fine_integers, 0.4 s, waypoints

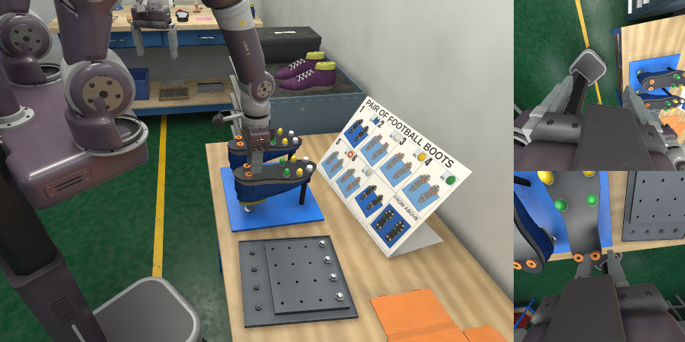R 360 -278 207, 0 0 -100, -53 -85 0, 30. L 370 138 391, 0 0 -100, 57 -82 0, 94. Base. Camera -140 -749 724, 58 53 -62, 69 -72 3
36049,-27844,20655,-30175,8696,-57,2961,36996,13848,39065,29968,9406,-9,9400,0,0,0

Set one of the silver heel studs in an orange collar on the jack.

38530,-37597,20145,-31249,3296,-58,2961,37074,13760,39053,29964,9406,9,9400,10,-1,1
